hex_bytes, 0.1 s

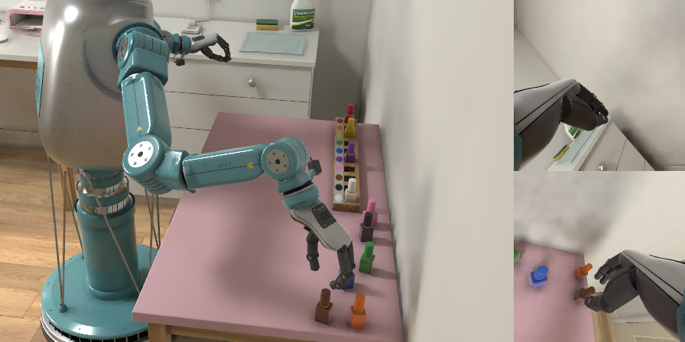R 144 698 841, 0 100 0, 69 1 -72, 38, tips 16 20 124, 21 74 125, 4 74 125. L -84 706 1955, 66 71 25, -66 71 -25, 0, tips 14 -43 124, 21 -53 125, 4 -49 125. Base. Camera 1560, 1 51 86, 100 -3 0

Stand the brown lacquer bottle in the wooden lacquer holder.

7F081486A8008008009A4800800800800800800800800800800800800800800800FFF800800800800800800800800800800800800
